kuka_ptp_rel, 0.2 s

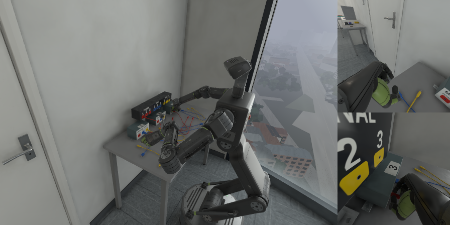R joints 77 29 -119 45 -124 58 -39, 656 -424 773, 41 -1 -91, -1 -100 0, 0, tips 16 36 106, 18 56 108, 7 45 63, -10 43 56, -22 41 51. L joints 44 57 -66 129 9 -96 146, 476 265 900, 61 -22 -76, -35 -94 0, 11, tips 18 -28 107, 18 -66 108, 7 -43 74, -10 -40 66, -21 -39 60. Torso joints 409. Base. Camera -106 1019 1609, 43 -77 -46, -86 -51 5

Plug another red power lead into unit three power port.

R: PTP_REL {A1 0.07, A2 0.44, A3 -0.14, A4 0.79, A5 -0.30, A6 0.05, A7 0.50}
R: SET_thumb({thumb_x -1.4, thumb_y -5.6, thumb_z 5.0})
R: SET_index({index_x -1.6, index_y 5.1, index_z 5.1})
L: GRIP(11.5)
